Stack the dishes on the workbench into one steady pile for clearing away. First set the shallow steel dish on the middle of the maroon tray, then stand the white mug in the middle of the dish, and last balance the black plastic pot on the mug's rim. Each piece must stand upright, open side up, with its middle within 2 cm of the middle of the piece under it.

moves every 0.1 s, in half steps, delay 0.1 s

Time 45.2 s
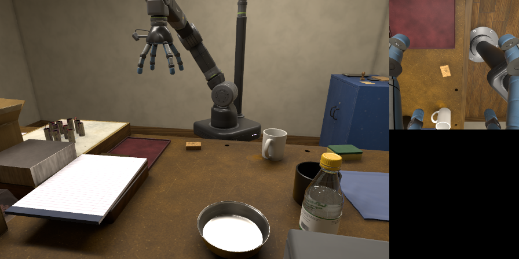C520 R468530490500600500584500554150t500414647i586500647m500586647r414500647e494501571

hold
R510508482500496502500t500506500i494500500m500494500r506500500
R524520454498488504500t500512500i489500500m500489500r511500500
R538532426496480504500t500511500i489500500m500489500r511500500
R542536414496476506500t500509499i490500499m500490499r510500499
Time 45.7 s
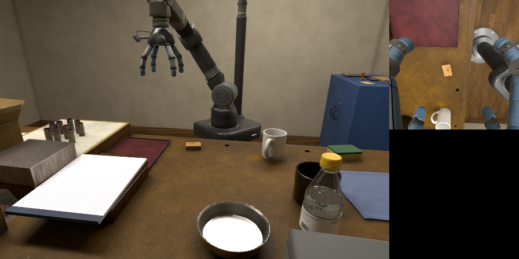C520 R471533483498600499581502559135t500425647i576500647m500576647r425500647e494501567

R544538410494472508500t500506500i489500500m500489500r511500500
R546538410494470508500t500505500i489500500m500489500r511500500
R546540410494468508500t500505500i488500500m500488500r512500500
R546540408494466508500t500507500i489500500m500489500r511500500
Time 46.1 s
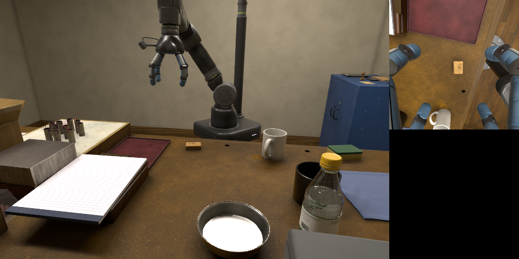C520 R478539469495600496570507571117t500431647i564500647m500564647r436500647e492502560

R546538408492464510500t500508500i489500500m500489500r511500500
R546538410492462510500t500508500i488500500m500488500r512500500
R546538410492462510500t500508500i488500500m500488500r512500500
R546540410492462510500t500509500i488500500m500488500r512500500
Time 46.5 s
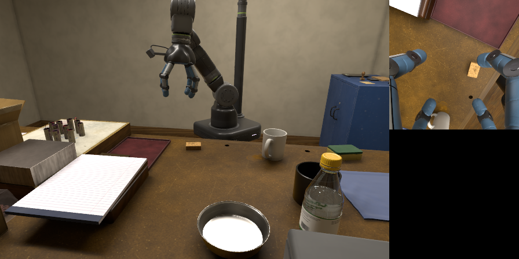C520 R487547450490599490549514586091t500442647i549500647m500549647r451500647e490506546

R546540410492460510500t500509500i495500500m500495500r505500500
R546538410492460512500t500510500i495500500m500495500r505500500
R546538410492458512500t500512500i496500500m500496500r504500500
R546538410492460512500t500503500i493500499m500493499r507500499
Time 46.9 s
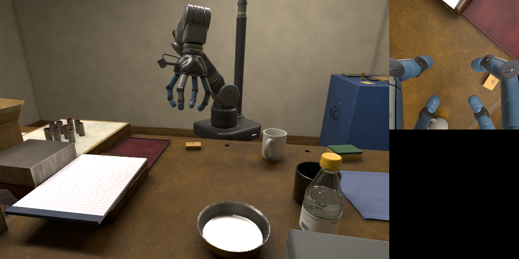C520 R494553436487598484529519594074t500452647i543500647m500543647r457500647e490509536

R544540410492460510500t500510498i481500495m500481495r519500495
R546540410492460510500t500504500i499500500m500499500r501500500
R544540410492460510500t500508498i494500498m500494498r506500498e518532438
R546538410490460510500t500499501i509500502m500509502r491500502
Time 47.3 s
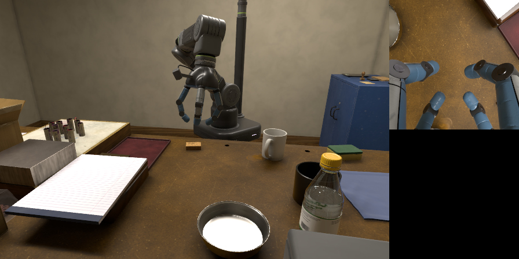C520 R503561417486596475500525597056t500462646i533500645m500533645r467500645e492517521

R544538410490460510500
R546540410492462510500
R546540410494464510500
R546540410494466510500
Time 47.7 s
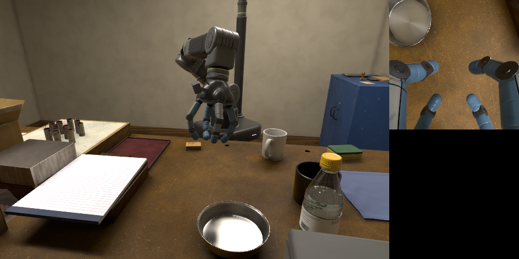C520 R511568401487594468475528593063t500460647i539500646m500539646r461500646e497524508

R544540410492468508500
R544542412492468508500
R542548414494470508500
R540558420494472508500
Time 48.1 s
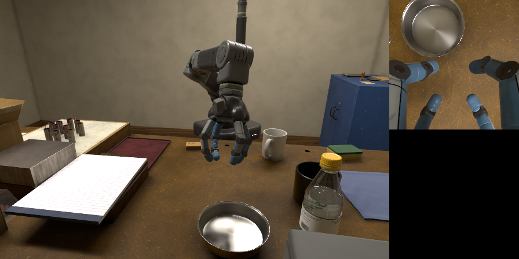C520 R519576385489592462456530585063t500460647i539500646m500539646r461500646e506534496

R530568438494480506500
R518574460496486504500e516534480
R508560482
R502536494
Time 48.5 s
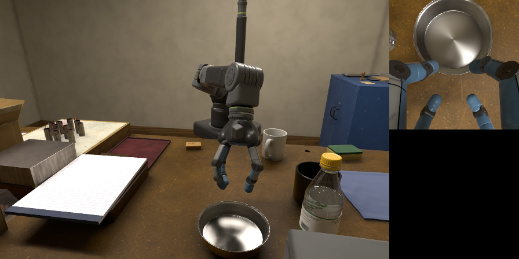C520 R523588376490591460446529579063t500460647i539500646m500539646r461500646e512542491

hold
hold
hold
R500510496t500504500i497500500m500497500r503500500
R498524492t500509500i491500500m500491500r509500500
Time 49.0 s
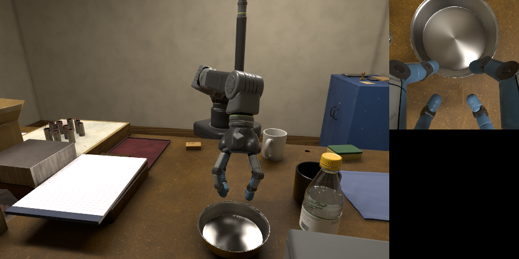C520 R523589376490591459446530579063t500460647i539500646m500539646r461500646e511542491

R498534490t500503499i497500499m500497499r503500499
R496536490t500510497i486500496m500486496r514500496
R498536490t500504500i497500500m500497500r503500500
R498534490t500503501i498500501m500498501r502500501
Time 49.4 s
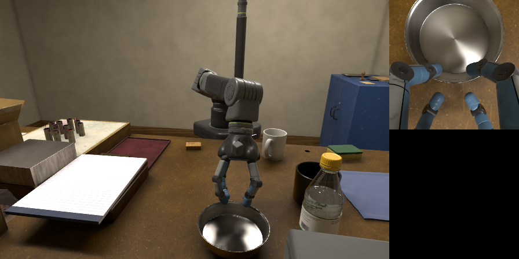C520 R523594374490591459446530579049t500467646i532500645m500532645r468500645e512545489

R498524492t500501501i500500502m500500502r500500502
R498510496t500507498i489500497m500489497r511500497
Rt500502500i499500500m500499500r501500500
Rt500504499i494500498m500494498r506500498
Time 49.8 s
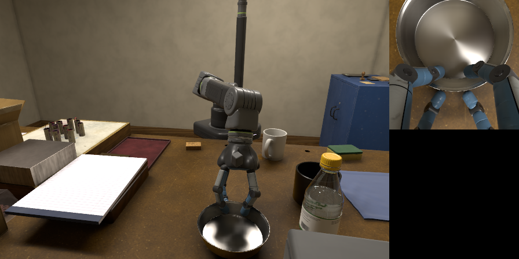C520 R522599373490591459446530579039t500472646i528500646m500527646r473500646e512548488

Rt500497501i504500502m500504502r496500502
Rt500501501i501500502m500501502r499500502
Rt500506501i496500502m500496502r504500502
Rt500511500i489500500m500489500r511500500
Rt500512500i487500500m500487500r513500500
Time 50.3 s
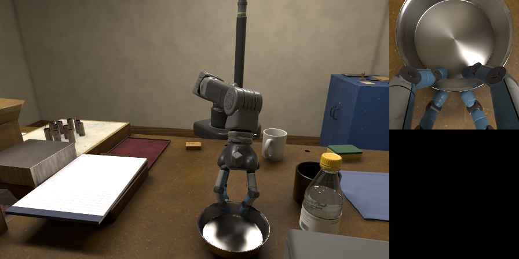C520 R523599373490591459446530579031t500477647i524500647m500524647r476500647e512548488

Rt500507500i492500499m500492499r508500499
Rt500505496i492500495m500493495r507500495
Rt500511492i483500488m500483488r517500488
Rt500518487i475500481m500476482r524500482
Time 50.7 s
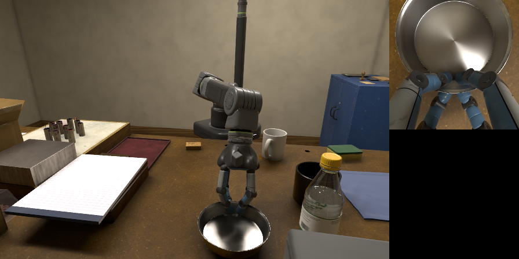C520 R522599373490591459446530579010t500486645i513500644m500512644r488500644e512548488

R500496502t500513492i483501488m501483488r517500489
R502470508t500507496i491502495m502489494r510500494
R504442518
R500410532t500508495i490503494m502487492r512499492
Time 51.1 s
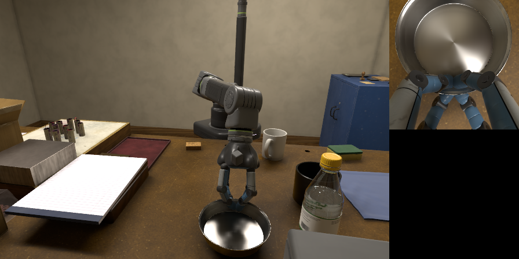C520 R523597374490591460446529579005t500489643i509498642m499510642r491501642e512547489

R492396546t500511493i485503490m501484489r515499490
R474402566t500513491i481505487m501481487r519498487e444426558
R456424582t500514490i480505486m501480486r520498486e424426578
R436456594t500513491i481505487e410434592
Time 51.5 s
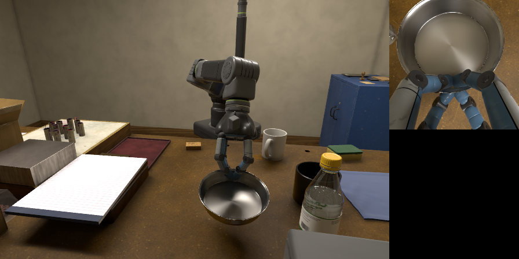C520 R520580383490591459446530579005t500489643i509497642m499509642r491501641e507537495

R426480600i482505487
R422494602t500512492
R420498602
R420498602
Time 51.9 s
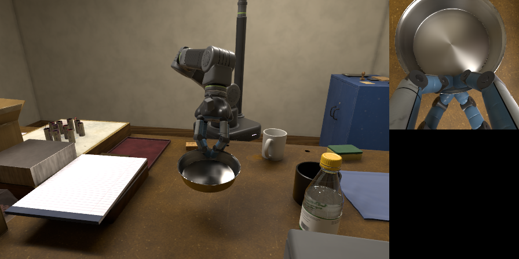C520 R508576400490591459446530579004t500489643i509498642m499509642r491501641e491527512

R418498602
R420498602e450476612
R420500602
R420500602
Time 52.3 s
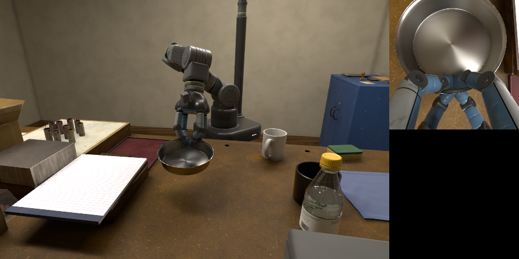C520 R491576421490591459446530579004t500489643i509498642m499509642r491501641e478522536

R418498600
R420498600
R420498600
R420500602i482506488
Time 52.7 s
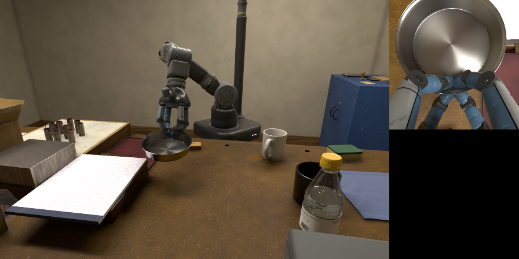C520 R479576437490591459446530579004t500489643i509498642m499509642r491501641e473521551

R420498602
R418498602
R420498600
R418500600
